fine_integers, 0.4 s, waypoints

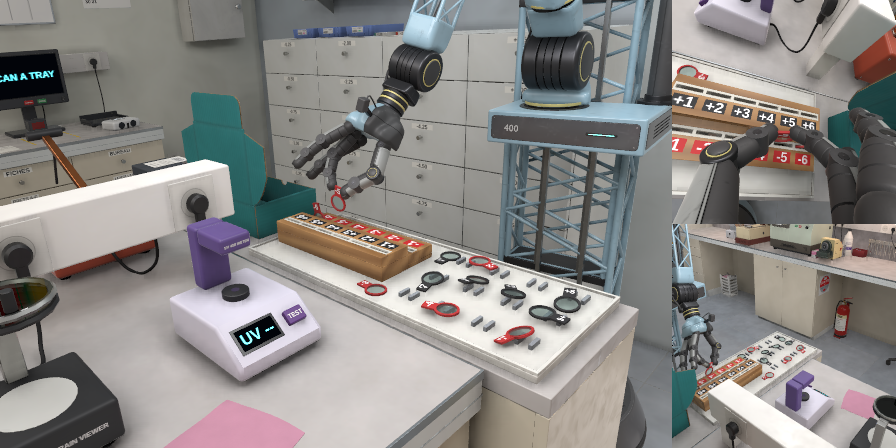R 654 -197 133, 63 -22 -74, -3 -96 27, 13, tips 0 -20 176, 30 94 177, 0 17 178, -30 95 176. Camera 1427 468 430, -70 -62 -35, -65 76 -5
65382,-19687,13343,27088,964,9652,1304,0,-1961,17563,3034,9415,17670,0,1674,17774,-3034,9504,17587

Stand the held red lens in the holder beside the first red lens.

64029,-22012,11669,26036,-460,11291,0,0,-1243,17332,3034,9403,17678,0,572,17346,-3034,9463,17605
